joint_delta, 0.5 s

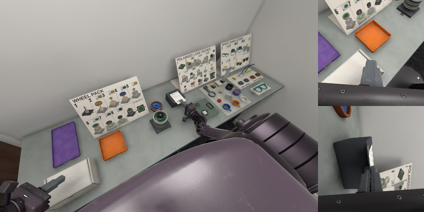R joints 0 38 -38 48 42 30 -25, 516 -468 928, 100 0 -8, 8 0 100, 0. L joints -20 120 -41 131 16 7 67, 347 280 1095, 43 -51 -74, -77 -64 0, 0. Torso joints 946. Base. Head -30 54. Camera 117 -36 1647, 51 -30 -81, -50 -87 0

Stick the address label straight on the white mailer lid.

R457568498619502430498501 L501501498501501500499501 B500500500
